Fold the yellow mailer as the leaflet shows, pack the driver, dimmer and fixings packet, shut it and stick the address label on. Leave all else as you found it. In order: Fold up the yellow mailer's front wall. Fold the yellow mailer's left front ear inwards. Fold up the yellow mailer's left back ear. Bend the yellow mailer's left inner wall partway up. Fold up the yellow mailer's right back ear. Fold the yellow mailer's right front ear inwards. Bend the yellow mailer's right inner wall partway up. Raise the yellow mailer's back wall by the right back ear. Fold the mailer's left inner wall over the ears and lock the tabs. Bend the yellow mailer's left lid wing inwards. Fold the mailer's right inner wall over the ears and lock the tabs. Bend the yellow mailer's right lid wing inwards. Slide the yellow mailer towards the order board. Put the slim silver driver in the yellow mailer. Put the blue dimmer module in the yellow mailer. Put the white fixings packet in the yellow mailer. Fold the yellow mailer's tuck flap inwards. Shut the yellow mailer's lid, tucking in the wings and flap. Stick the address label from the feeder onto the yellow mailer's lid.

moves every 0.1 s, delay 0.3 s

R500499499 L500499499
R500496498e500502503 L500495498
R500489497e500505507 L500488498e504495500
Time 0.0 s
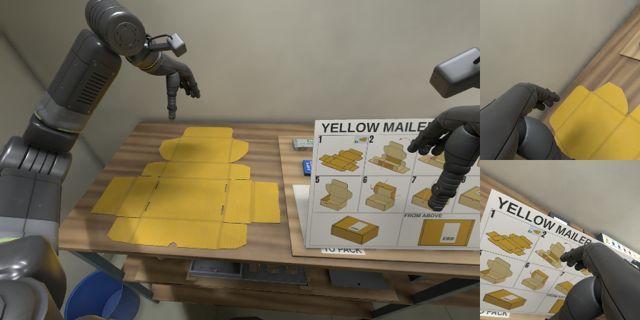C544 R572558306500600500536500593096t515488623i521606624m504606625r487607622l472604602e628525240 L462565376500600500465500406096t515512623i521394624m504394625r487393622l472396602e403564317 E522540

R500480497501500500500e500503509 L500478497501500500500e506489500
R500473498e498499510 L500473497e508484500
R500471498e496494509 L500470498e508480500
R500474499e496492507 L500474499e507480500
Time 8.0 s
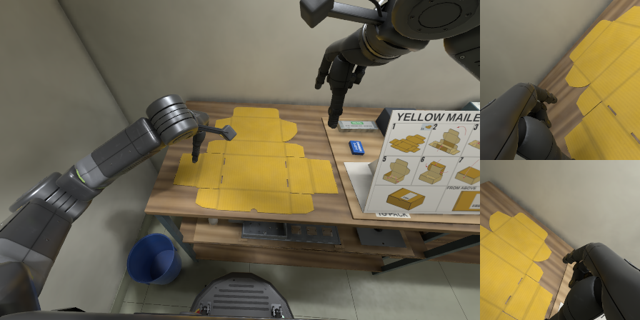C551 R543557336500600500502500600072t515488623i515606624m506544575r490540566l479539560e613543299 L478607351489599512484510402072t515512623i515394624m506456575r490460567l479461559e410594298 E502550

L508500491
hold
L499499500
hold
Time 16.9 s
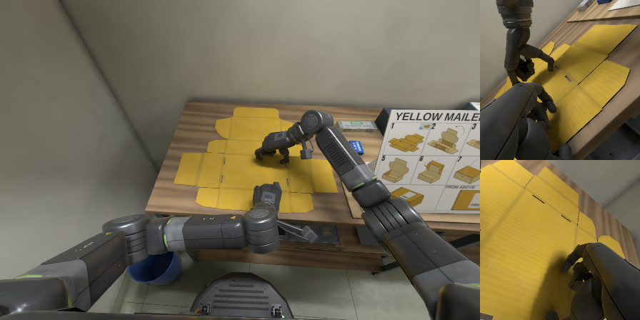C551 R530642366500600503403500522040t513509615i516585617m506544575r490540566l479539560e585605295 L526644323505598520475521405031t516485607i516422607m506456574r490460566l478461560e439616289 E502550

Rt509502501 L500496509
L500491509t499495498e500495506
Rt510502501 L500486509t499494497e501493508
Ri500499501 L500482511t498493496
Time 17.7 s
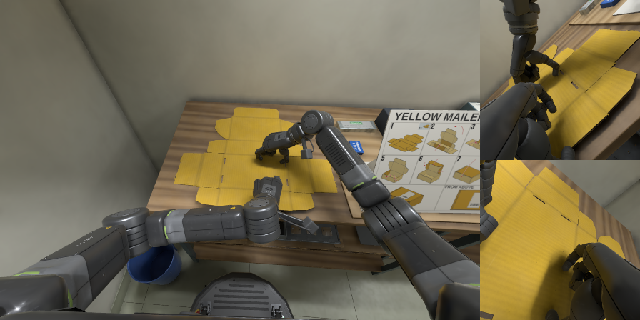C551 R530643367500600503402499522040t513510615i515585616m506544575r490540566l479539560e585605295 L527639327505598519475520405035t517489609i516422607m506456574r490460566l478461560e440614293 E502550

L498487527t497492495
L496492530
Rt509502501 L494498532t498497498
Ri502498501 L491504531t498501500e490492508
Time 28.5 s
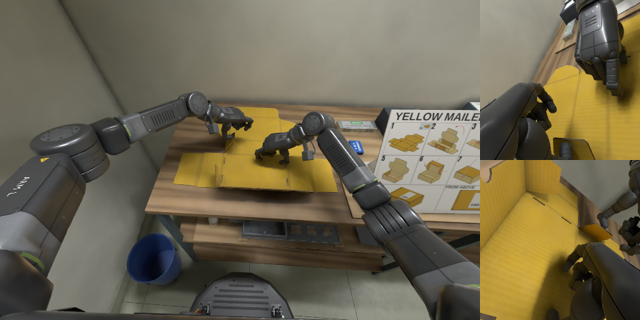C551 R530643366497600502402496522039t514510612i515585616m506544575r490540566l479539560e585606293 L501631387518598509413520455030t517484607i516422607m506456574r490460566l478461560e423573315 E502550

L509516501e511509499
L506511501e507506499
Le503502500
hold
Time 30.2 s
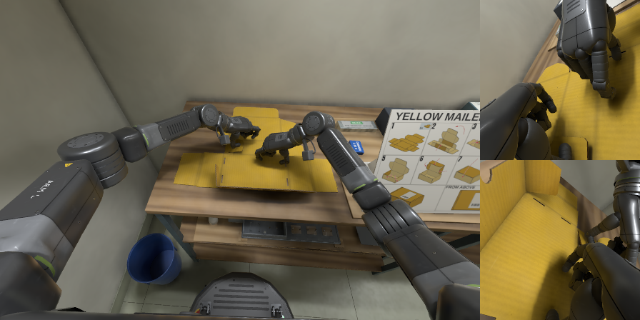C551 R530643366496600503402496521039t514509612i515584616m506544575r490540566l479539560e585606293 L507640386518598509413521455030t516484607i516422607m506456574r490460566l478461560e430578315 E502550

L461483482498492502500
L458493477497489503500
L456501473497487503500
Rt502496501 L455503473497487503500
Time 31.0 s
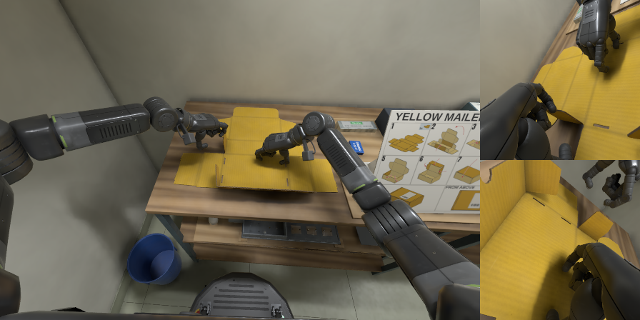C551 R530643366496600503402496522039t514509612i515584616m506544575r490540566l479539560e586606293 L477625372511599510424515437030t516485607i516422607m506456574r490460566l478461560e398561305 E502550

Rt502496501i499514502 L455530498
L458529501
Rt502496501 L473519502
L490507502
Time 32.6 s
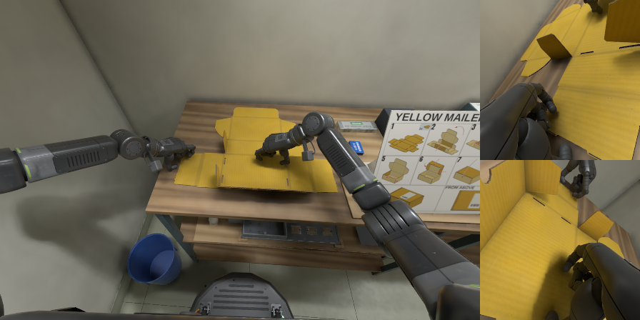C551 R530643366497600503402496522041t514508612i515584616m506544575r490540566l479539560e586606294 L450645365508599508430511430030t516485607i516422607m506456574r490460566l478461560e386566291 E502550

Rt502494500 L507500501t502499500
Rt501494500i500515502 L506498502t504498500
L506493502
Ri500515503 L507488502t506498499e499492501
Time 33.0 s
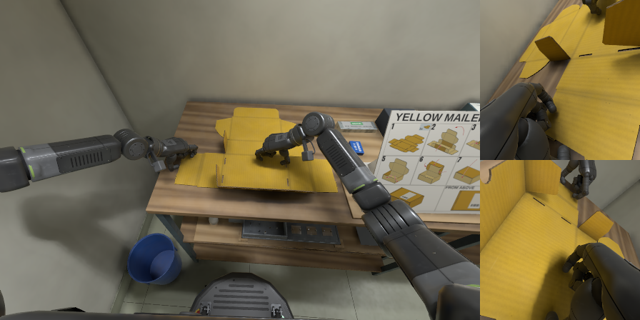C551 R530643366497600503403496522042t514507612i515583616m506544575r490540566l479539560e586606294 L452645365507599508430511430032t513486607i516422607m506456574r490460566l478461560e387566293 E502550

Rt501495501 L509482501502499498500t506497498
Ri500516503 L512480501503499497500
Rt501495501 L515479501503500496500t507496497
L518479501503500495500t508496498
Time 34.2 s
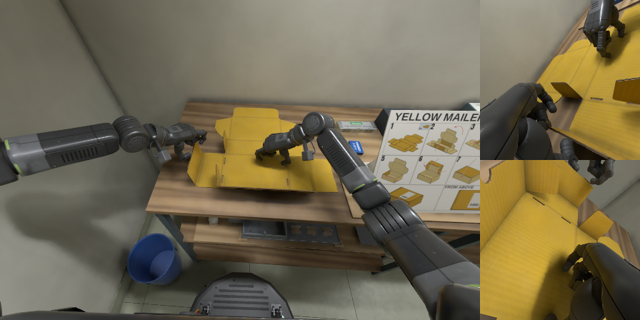C551 R530643367497600502403496522045t515504612i515585616m506544575r490540566l479539560e586606294 L465627365517597517431524432026t521480605i516422607m506456574r490460566l478461560e385562292 E502550

Rt500494501 L508478501496500504500t499505501e504484508
Rt500498501i500514503 L505472502496500504500t498504500e503477508
Rt500495501 L502482502497500503500t495501500e501485504
Rt499498501i499514503 L500496501t495500500
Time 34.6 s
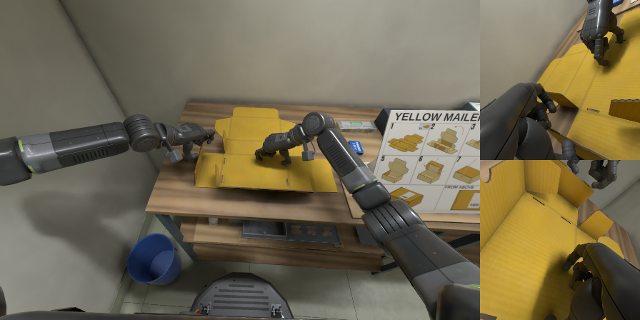C551 R530643366496600502403496522046t515503611i515585616m506544575r490540566l479539560e586606294 L471626365516597516431523431028t522483606i516422607m506456574r490460566l478461560e387564294 E502550

Rt499495500i499513502
Rt499498500
hold
Rt500495501
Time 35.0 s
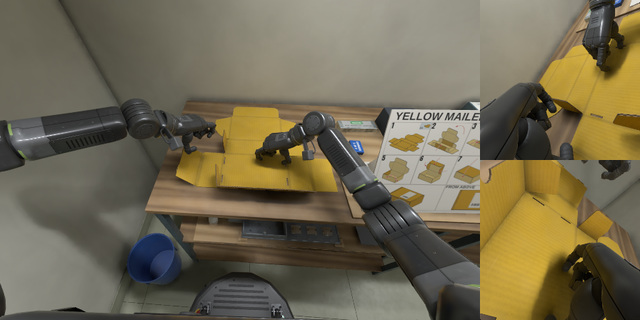C551 R530643366496600502403496522046t515503612i515584616m506544575r490540566l479539560e586606294 L472618364512598512430517430031t517485607i516422607m506456574r490460566l478461560e388557296 E502550

Rt500498501 L500501503
Rt500496501
Rt500498501 L501501503
Rt500496501
Rt500498501
Rt500496501
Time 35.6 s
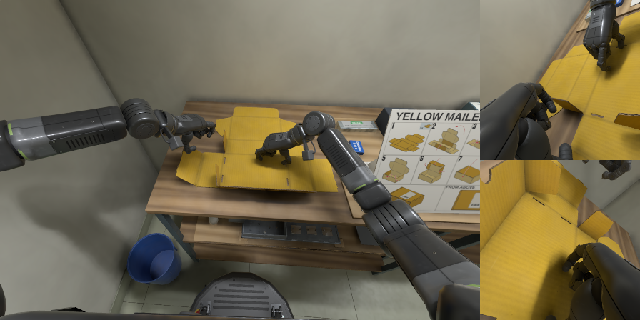C551 R530643366497600502403496522047t514502612i515584616m506544575r490540566l479539560e586606294 L472618364512598512431517430030t516485607i516422607m506456574r490460566l478461560e388557296 E502550

R501520497t500498500
R501517497t500496501
R501513497t500498500
R501508497t500496501
R499505497t500499500
R489505498t500505502i500511502
R478505499t501508503i501507502
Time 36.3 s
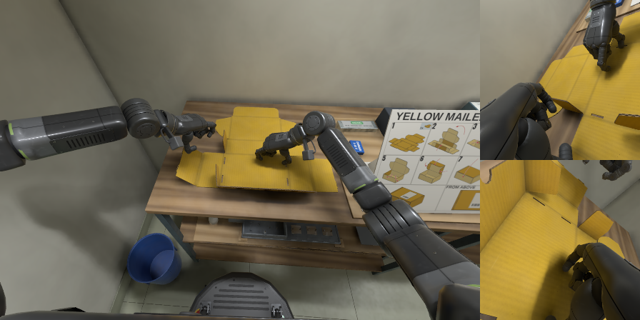C551 R530643366497600502403496522047t514502612i515585616m506544575r490540566l479539560e586606293 L472618364512598512431517430030t516485607i516422607m506456574r490460566l478461560e388557296 E502550

R472506499t501508503i501503501
R472506499i501502501
R472506499t500504500i501500500
R472507500i500498500
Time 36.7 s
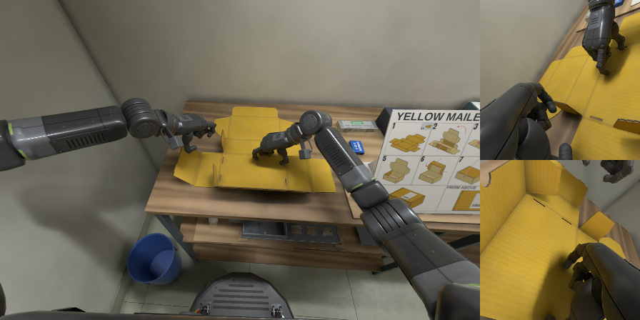C551 R527642365498600501403498522048t514504614i514592618m506544575r490540566l479539560e584605294 L472618364512599512431517430030t516485607i516422607m506456574r490460566l478461560e388557295 E502550

R471507500i500499500
R471506499t501501500i500501500
R472506499i500502500
R474506499
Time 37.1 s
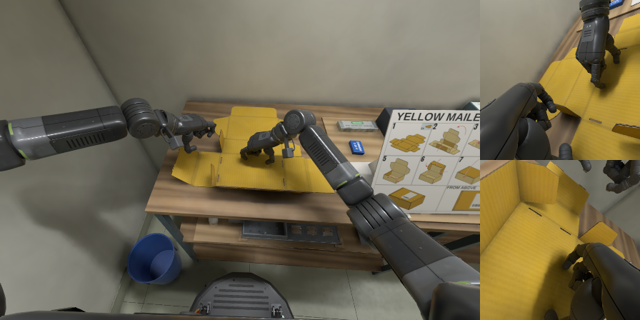C551 R516642365499600501403499522041t515510615i515588618m506544575r490540566l479539560e577605296 L472618364512599512431517430030t516485607i516422607m506456574r490460566l478461560e388557295 E502550

R483506499t501500501
hold
R499506498
hold
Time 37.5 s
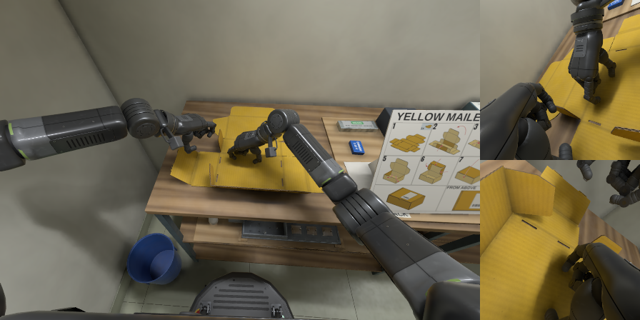C551 R506642366499600500402499522039t515510615i515585617m506544575r490540566l479539560e570604299 L472618364512599512431517430030t516485607i516422607m506456574r490460566l478461560e388557295 E502550

hold
R509491499500502500500t501505493i501496493
R519478500500504501500
R528473504501509502500t501504493i501495493
R532480505502513503500t500503500i500496500m500500499 L502499498500501500500t499503503i499497504
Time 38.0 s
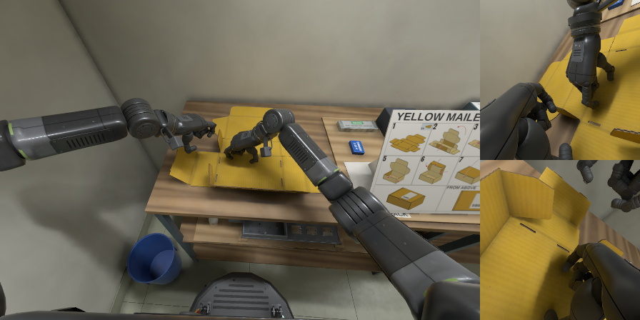C551 R503642366500600501402500522039t515509615i515584617m506544575r490540566l479539560e568604299 L472618364512599512431517430030t516485607i516422607m506456574r490460566l478461560e388557295 E502550

R535488507502516504500t500511498i501489497m500500497r500501498l500500498 L503498497500507502500t499506508i500497507
R536492508502518504500t500500499i500499498m500499500r500500501l500499500 L504498497499514504500i499497507
R536494509502518504500i500503498m500500501r500500501l500500501 L506497497498519504500i500497505
R536494509502518504500l500500501 L506497497498520504500
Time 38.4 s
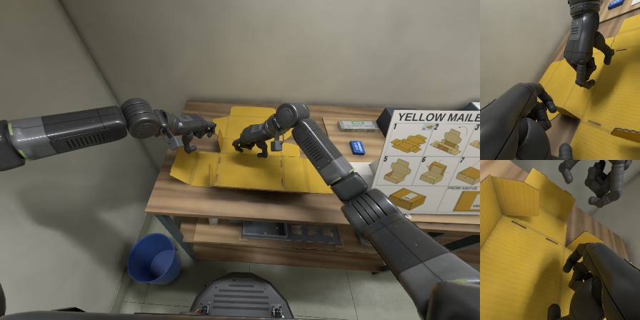C551 R513634367498600502406498533031t516515608i516579609m506544575r490540566l479539560e577604297 L472618364512599512430517430032t516485608i516421608m506456574r490460566l478461560e389557295 E502550

R537494509503518503500 L506497497498520504500
R536493509503517503500 L506498496498519505500
R536494508502517503500 L506497496498519505500
R536493509502518504500 L506497496498519505500
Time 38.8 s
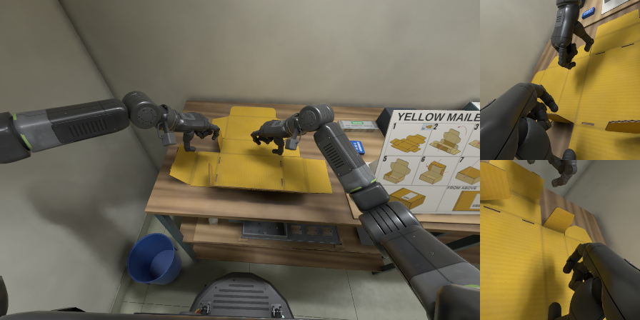C551 R527632371493600506417491555030t516516607i516578608m506544574r490540566l479539560e585607291 L473618363509599507415512448039t515491615i515416616m506456574r490460566l478461560e391556298 E502550

R536494509503518504500 L505498496498519505500
R535495509503518503500 L505498497498518504500
R532502509502516503500 L504498497499512503500
R529509511502513502500
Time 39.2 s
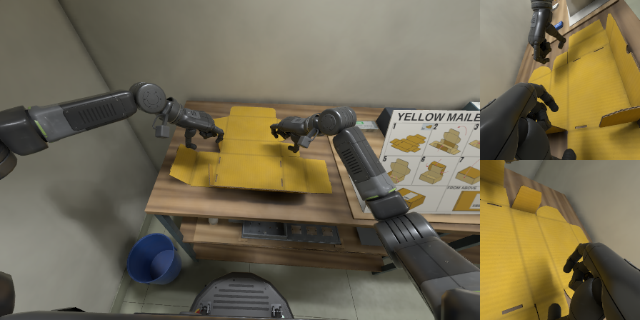C551 R541629376490599511434485574031t516515607i516578608m506544574r490540566l478539560e592608286 L475617362504600502404504472039t515491615i515416616m506456574r490460566l478461560e396558302 E502550

R525523514501508501500
R519531515
R510524509500501500500
R504509503
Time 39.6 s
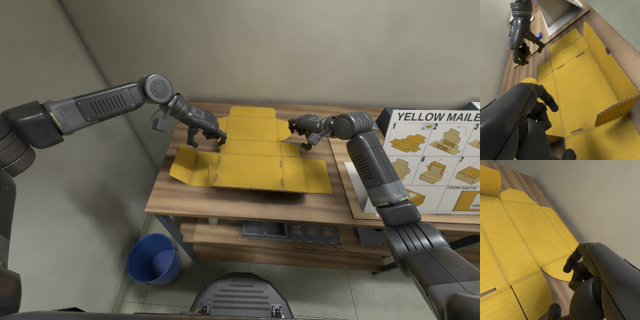C551 R554630380489598516453480586031t516515607i516578608m506544574r490540566l478539560e595610282 L477617361500600500401500489039t515491615i515416616m506456574r490460566l478461560e400558305 E502550

hold
hold
R500499499
hold
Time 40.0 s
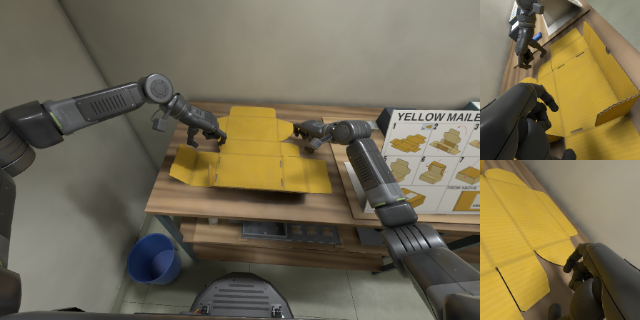C551 R559639385489598517456480587031t516515607i516578608m506544574r490540566l478539560e594610282 L477617361500600500401500489039t515491615i515416616m506456574r490460566l478461560e400558305 E502550

L500499498
L500498497
hold
L499498498
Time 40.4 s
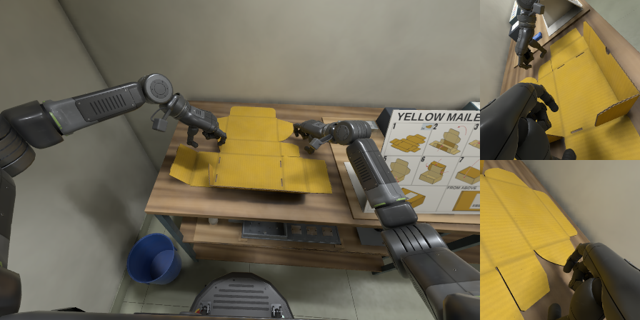C551 R560639385489598517456480587031t516515607i516578608m506544574r490540566l478539560e594610282 L476617361500600500401500489039t515491615i515416616m506456574r490460566l478461560e400558305 E502550

hold
hold
R499500499
R497506497501501500500
R495513496502501499500
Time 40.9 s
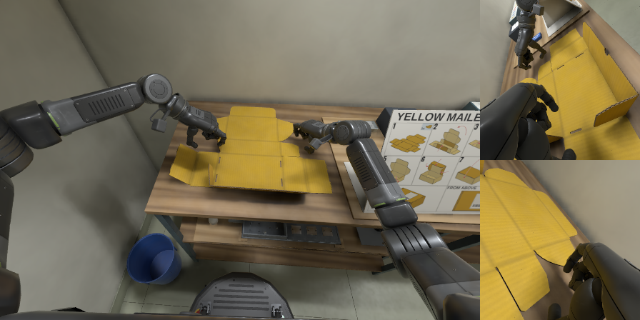C551 R559639385489598517456480587031t516515607i516578608m506544574r490540566l478539560e594610282 L476616360500600500401500489039t515491615i515416616m506456574r490460566l478461560e399558305 E502550

R492512497
R489506499501501499500
R485502500
R483501500
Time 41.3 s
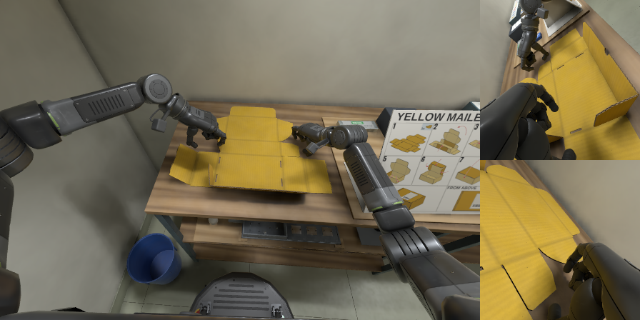C551 R558643384490598518456479587031t516515607i516578608m506544574r490540566l478539560e593611280 L476616360500600500401500489039t515491615i515416616m506456574r490460566l478461560e399558305 E502550

R480500500
R479500500t501500500
R479500501
R479500501
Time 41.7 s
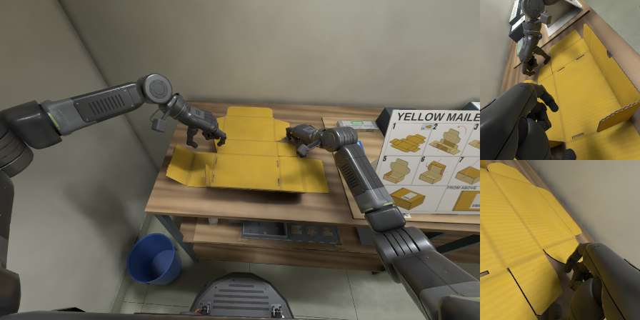C551 R552644384491598519457479588031t515515607i516578608m506544574r490540566l478539560e590613281 L476616360500600500401500489039t515491615i515416616m506456574r490460566l478461560e399558305 E502550

R479500501t502500500
R479500500
R479500500
R480500500 L500503499
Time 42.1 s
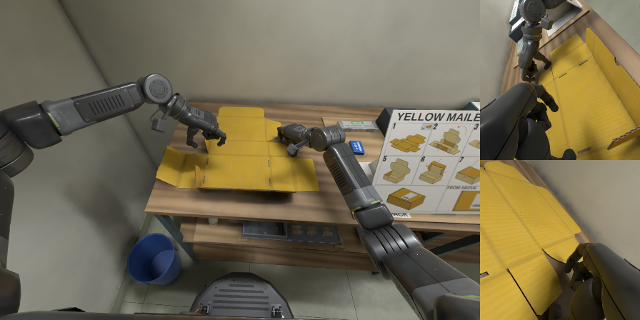C551 R544644385491598519457479588031t515515607i516578608m506544574r490540566l478539560e586614283 L476616360500600500401500489039t515491615i515416616m506456574r490460566l478461560e399558305 E502550

R486500500t502500500 L500522499e503508501
R493500500 L500543499e506518501
L501555499e509526501
L501553499e509527500
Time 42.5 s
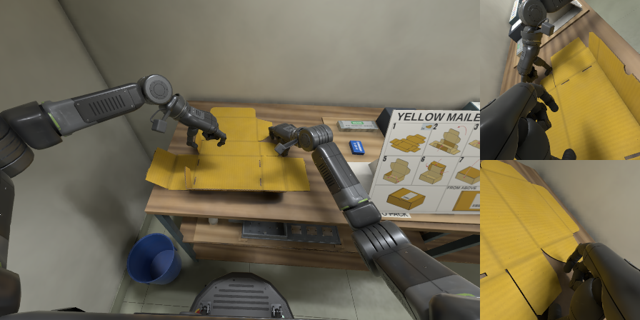C551 R536644385491598519457479588030t515516607i516578608m506544574r490540566l478539560e581615284 L476618360500600500401500489039t515491615i515416616m506456574r490460566l478461560e399558305 E502550

L500534499
L500512499
hold
hold
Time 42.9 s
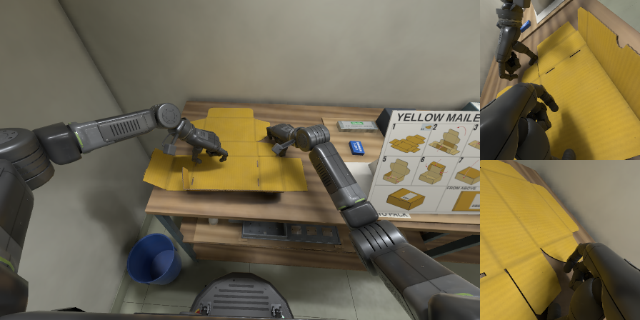C551 R535644385491598519457479588030t516516607i516578608m506544574r490540566l478539560e579615285 L476639360500600500401500489039t515491615i515416616m506456574r490460566l478461560e403567305 E502550

hold
hold
Rt500499500
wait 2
L500500499
L500503499
L501505499
L501506499
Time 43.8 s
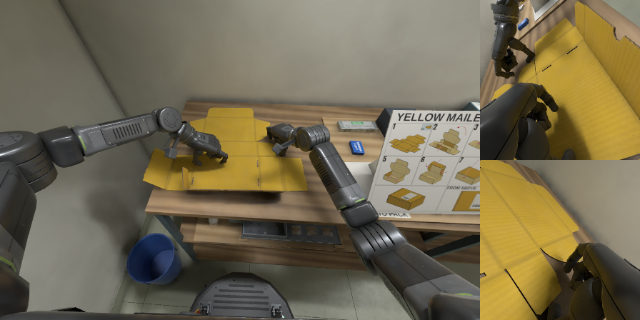C551 R535644385491598519457479588030t516516607i516578608m506544574r490540566l478539560e579615285 L476640360500600500401500489039t515491615i515416616m506456574r490460566l478461560e403569305 E502550

Rt500499500 L501506500
L500507500
L500509499i499499500
L499511499
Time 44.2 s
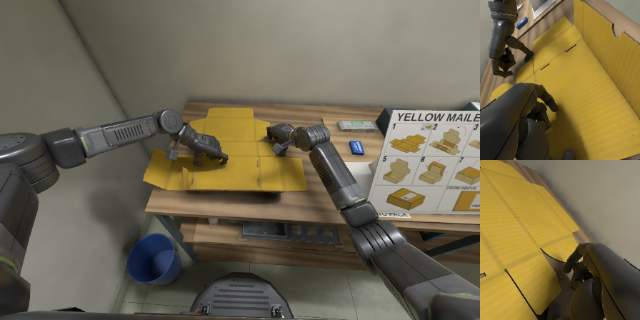C551 R535644385491598519457479588030t516516607i516578608m506544574r490540566l478539560e579615285 L477642360500600500401500489039t515491615i515416616m506456574r490460566l478461560e404570305 E502550

L499514499499500500500
L499516499t499500501
L499517499
Li499499501
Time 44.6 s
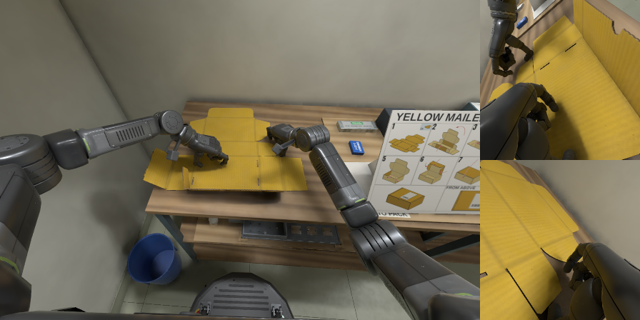C551 R535644386491598519457479588031t516515607i516578608m506544574r490540566l478539560e579615285 L477643361500600501401500489040t516491615i516416616m506456574r490460566l478461560e404571306 E502550

L499518498t498499502i499499502
hold
Lt497499502i499499502
hold
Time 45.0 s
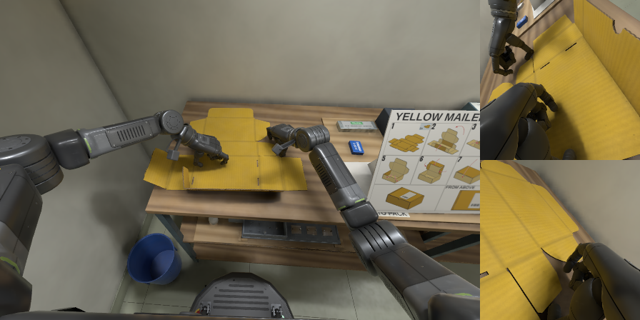C551 R535644386491598519457479588031t516515607i516578608m506544574r490540566l478539560e579615286 L477643362500600501401500488040t516492614i515416616m506456574r490460566l478461560e404571307 E502550

Li499498502
Rt499500500 Lt496498503
hold
R500501502500499500500 Li500497502
R500501503500493500500 Lt496497502
R500501503499487500500t501500500 Lt496496502
R500501504499484500500 Li500496502
R498501503500485501500 Lt496496502
R496501503500490501500 L498520498i500495501
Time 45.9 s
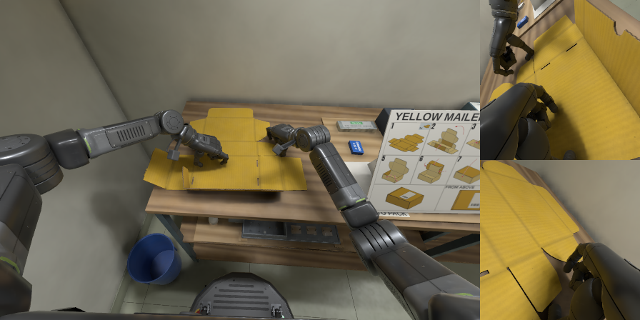C551 R535644386490598519454479586031t515515607i516578608m506544574r490540566l478539560e580614286 L477642362500600501401500488040t516492615i514417616m506456574r490460566l478461560e404571307 E502550

R494501502 Lt496495501
R491501502t500501500 L498519498
R492501503 Lt495495501i500495501
R493500503
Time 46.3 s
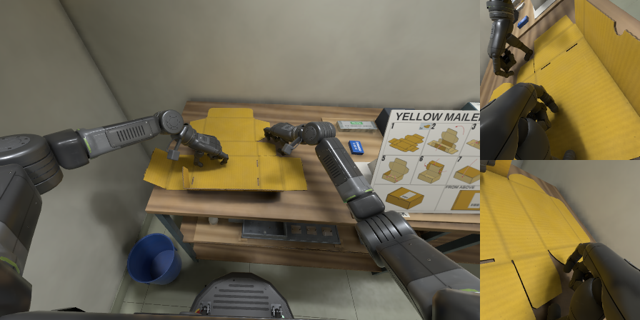C551 R534644387486598517438478576031t516515607i516578608m506544574r490540566l478539560e582610290 L477642362500600501401500488040t516492615i515417617m506456574r490460566l478461560e404571307 E502550

R494498503
R494494502t502502499
R494490502 Lt495495501
R493485503t504502498
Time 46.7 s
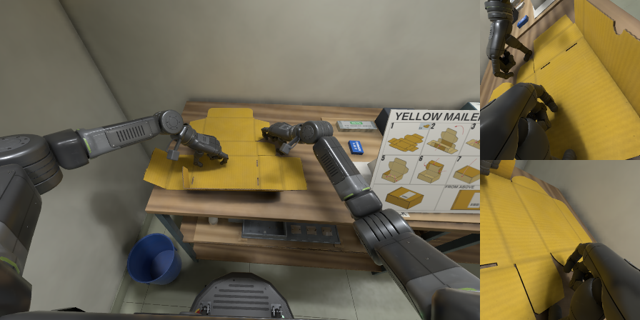C551 R532644387487598516437479575032t514514608i516578608m506544574r490540566l478539560e581610291 L476642362500600501401500488040t516491615i515416616m506456574r490460566l478461560e404571307 E502550

R490483503t505503498 Lt495494502i501495502
R487482503
R483482502
R480483502t505502499 Lt494494501
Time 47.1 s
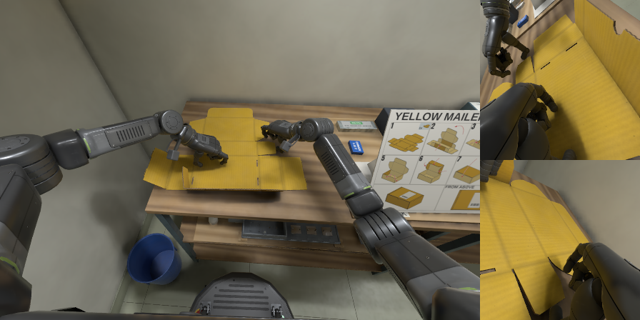C551 R532641387486598516437479575032t513514608i516578608m506544574r490540566l478539560e581610291 L476642362500600501401500488040t516491615i515416616m506456574r490460566l478461560e404571307 E502550

R477486502t505502499 Li501494501
R475491503t505501499 Lt494493501
R474495503t504500500
R473499502t502498500e489498506 Lt494494501
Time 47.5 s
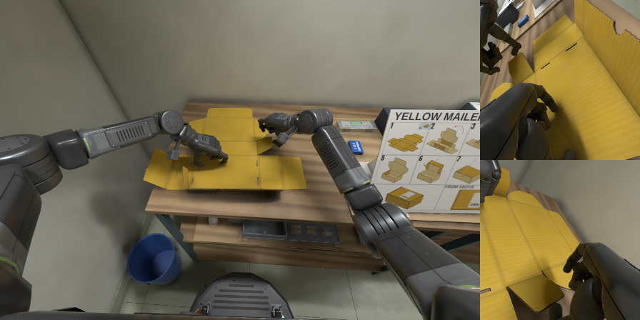C551 R527632387486598516437479575029t515517607i516578608m506544574r490540566l478539560e580608294 L476642362500600501401500487040t516491615i515416616m506456574r490460566l478461560e404571307 E502550

R474502502e493496506
R476506502t500497501e491498505 Li501496502
R477510502t499496501e487501502
R479514502t498496501 Lt493495501i501497502
